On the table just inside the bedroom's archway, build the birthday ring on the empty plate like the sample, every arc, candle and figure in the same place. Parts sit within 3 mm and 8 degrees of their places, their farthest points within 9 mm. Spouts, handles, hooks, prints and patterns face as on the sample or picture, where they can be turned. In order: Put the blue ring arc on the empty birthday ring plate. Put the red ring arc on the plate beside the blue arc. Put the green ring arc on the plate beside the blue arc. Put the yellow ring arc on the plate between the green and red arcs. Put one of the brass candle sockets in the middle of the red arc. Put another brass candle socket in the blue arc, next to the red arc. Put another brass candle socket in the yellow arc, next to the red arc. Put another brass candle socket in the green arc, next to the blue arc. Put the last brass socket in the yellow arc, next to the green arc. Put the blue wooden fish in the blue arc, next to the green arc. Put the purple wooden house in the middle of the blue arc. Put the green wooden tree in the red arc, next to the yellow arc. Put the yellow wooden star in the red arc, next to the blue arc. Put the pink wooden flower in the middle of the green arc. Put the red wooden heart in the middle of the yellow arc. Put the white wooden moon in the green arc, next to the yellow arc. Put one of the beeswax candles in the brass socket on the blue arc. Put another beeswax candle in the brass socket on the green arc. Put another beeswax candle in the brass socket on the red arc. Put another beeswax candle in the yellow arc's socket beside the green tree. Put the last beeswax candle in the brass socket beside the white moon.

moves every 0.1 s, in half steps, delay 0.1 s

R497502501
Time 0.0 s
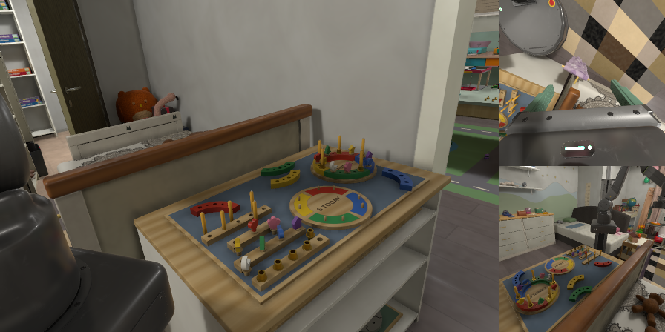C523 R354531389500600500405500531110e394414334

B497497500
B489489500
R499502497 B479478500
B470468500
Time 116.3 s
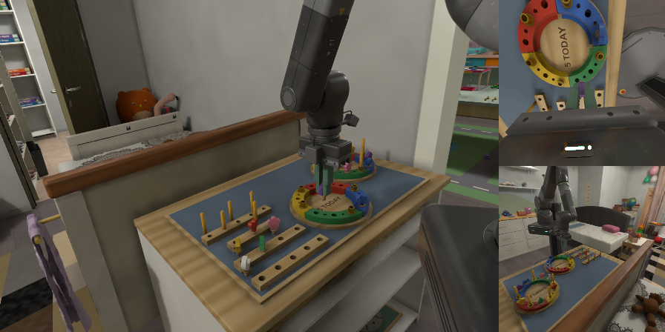C523 R541584407500600500562500422009e542438378

R588492545
R584496544
R570510536
R553524525
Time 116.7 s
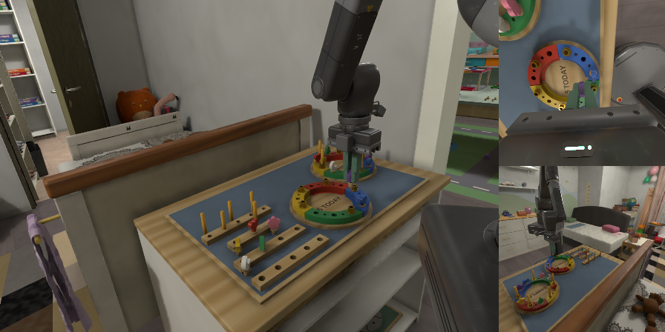C523 R559583417500600500562500422009e555439385

R529534514
R509534504
R501524498
R499510497
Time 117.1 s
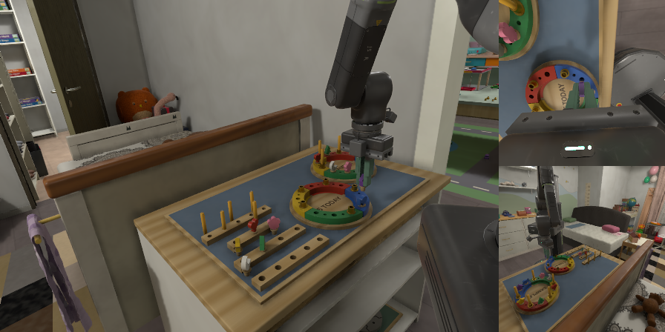C523 R565590420500600500562500422009e556444390

R501504498
R501504498
R501504498
hold
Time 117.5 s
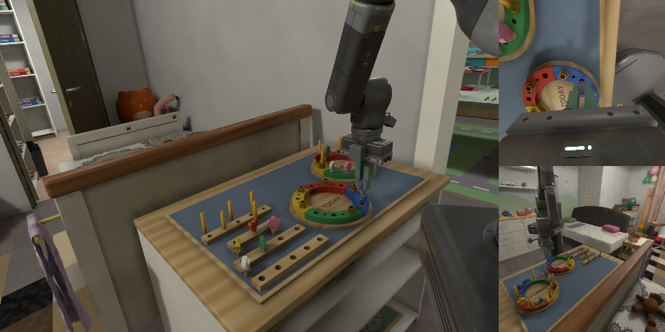C523 R565592420500600500562500422009e556445391

hold
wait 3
R501496496
hold
hold
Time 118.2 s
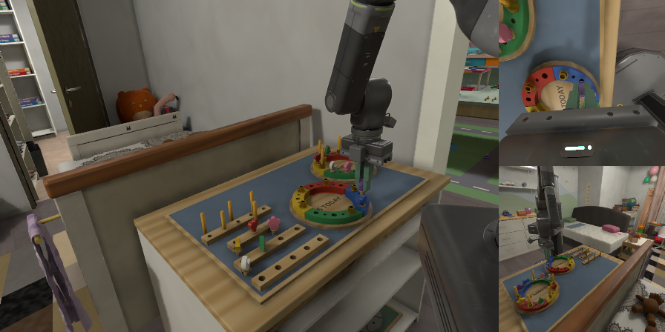C523 R565592419500600500562500422009e556445391

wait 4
R501500498500498500500
R501504498500496500500
R500506500500494500500
R500506500
R501506498
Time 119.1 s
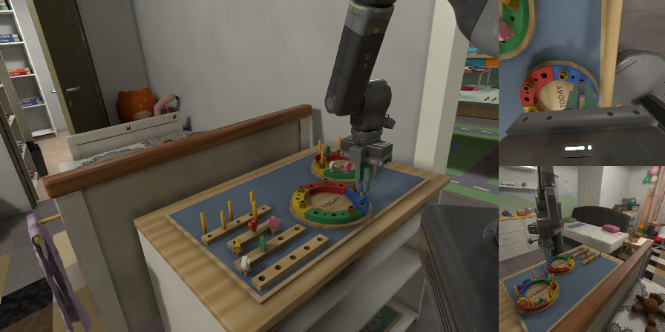C523 R564593420500600500565499424009e556446392

R501508496
R501508498
R501508498
R501508498
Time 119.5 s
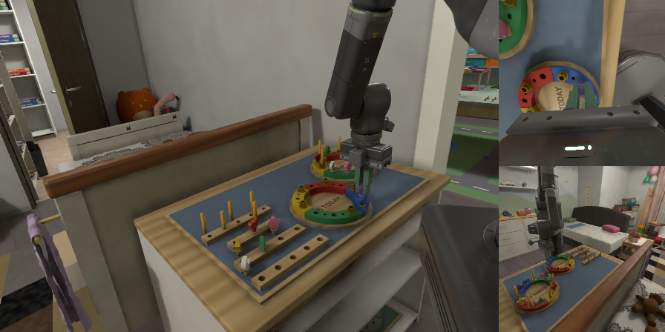C523 R564595420500600500565499424009e555448393

R501508498
R501508498
R501508498
R501506498
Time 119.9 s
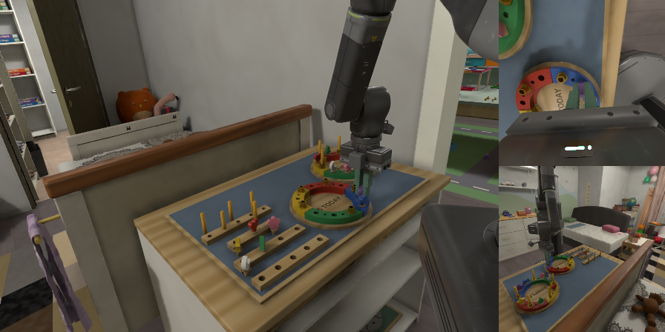C523 R564597420500600500565500424009e555449394

hold
hold
R501502498
R501498498500500500512
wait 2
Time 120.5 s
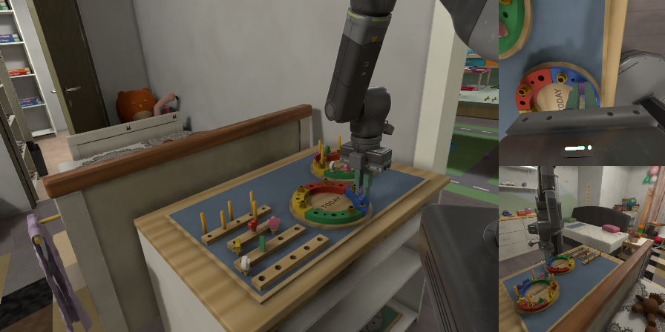C523 R564597420500600500565500424009e555449394

hold
hold
hold
R501494498
R501474498
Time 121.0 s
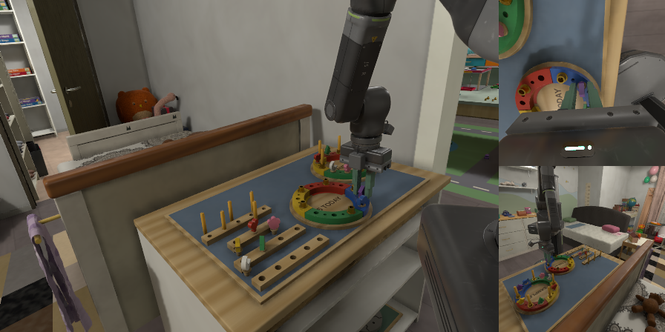C523 R564597420500600500565500424021e555449394

R498454495
R481446484500498500500
R459448473500496500500
R436466460500490500500
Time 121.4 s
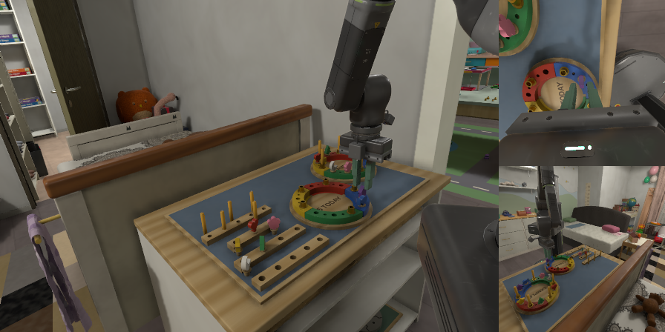C523 R563589418500600500565500424021e555442388

R420488447500482500500
R411500441499476502500
R411502443499472502500
R413504442500470500500
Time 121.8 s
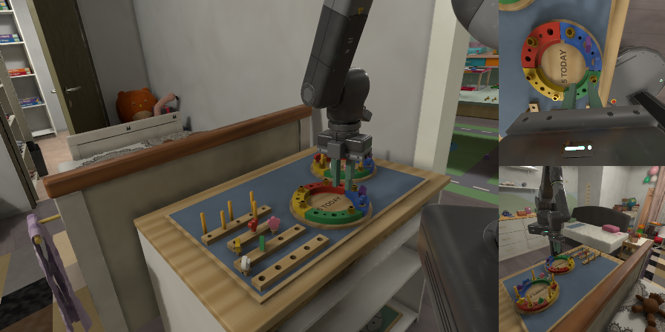C523 R543585406500600500576500435021e539438376

R413504442500468500500
R413504442499466502500
R412504444499466502500
R412504444499468502500
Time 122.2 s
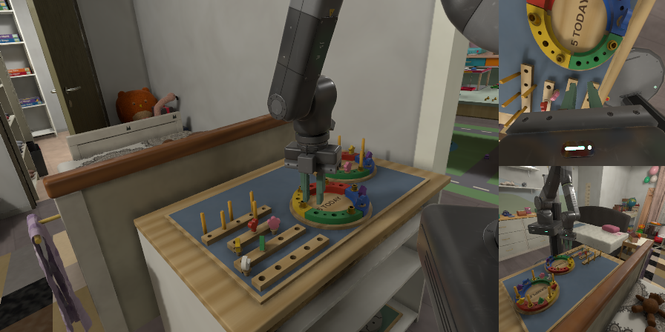C523 R526586396501600500588499453021e528438369

R414504445499470502500
R423504450499474502500
R433504457500478500500
R449506467500484500500
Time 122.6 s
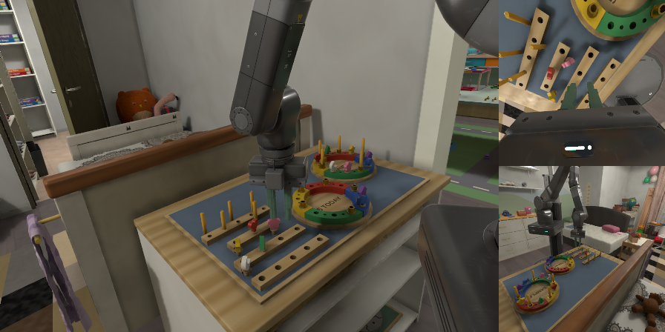C523 R507587384500600500597500474021e516440357

R463506475499490502500
R481506488
R495506496
R502506501
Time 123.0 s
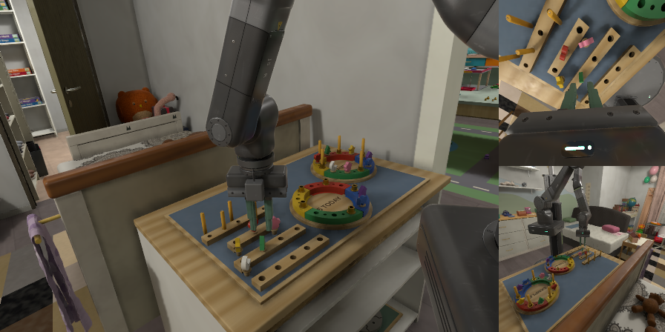C523 R499588379500600500599500483021e511442352

R502504501
R503502499
hold
hold
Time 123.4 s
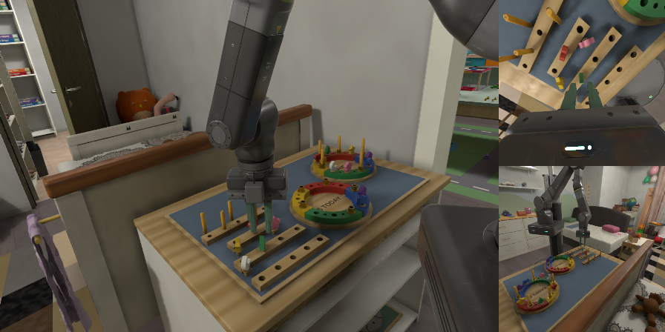C523 R499589378500600500598500483021e510442353

hold
hold
R502500501
R501500503
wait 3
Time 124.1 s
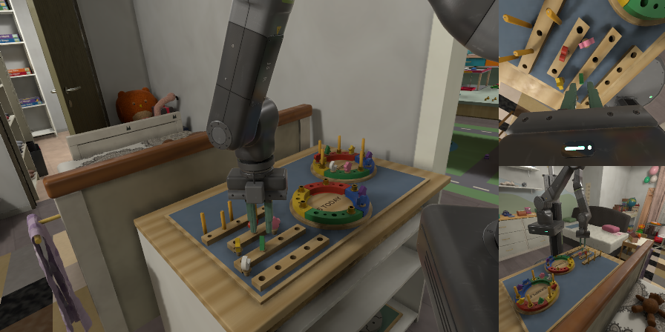C523 R499589379500600500598500483021e510443353

R501514503500496500500
R500530504500494500500
R499538502
R500538500
R503530499
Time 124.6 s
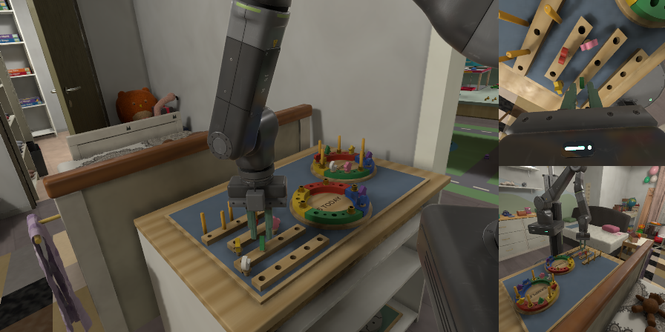C523 R498596379500600500599500485021e506449356

R503520499
R502510501
hold
hold
